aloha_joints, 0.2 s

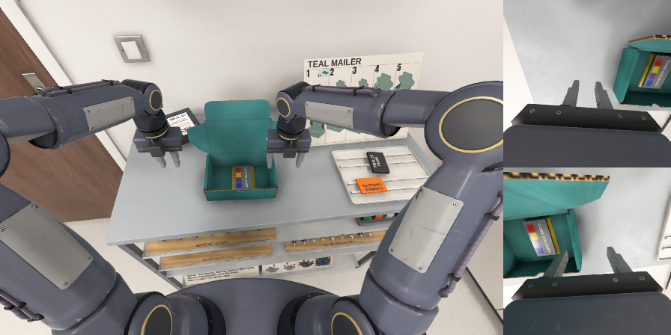R joints -9 33 16 92 -30 66 36, 475 -98 964, 1 0 -100, 3 -100 0, 75. L joints 2 22 7 96 -25 66 18, 465 238 979, 0 0 -100, 5 -100 0, 30. Torso joints 486. Base. Head 0 52. Camera 48 0 1493, 61 0 -79, 0 -100 0
[0.035, 0.387, 0.117, 1.668, -0.432, 1.151, 0.312, 0.27, -0.149, 0.584, 0.279, 1.612, -0.524, 1.155, 0.628, 0.68, 0.486, 0.000, 0.000, 0.000, -0.001, 0.908]

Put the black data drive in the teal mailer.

[0.034, 0.388, 0.117, 1.668, -0.433, 1.150, 0.313, 0.27, -0.047, 0.521, 0.256, 1.639, -0.512, 1.147, 0.514, 0.68, 0.486, 0.000, 0.000, 0.000, -0.003, 0.908]
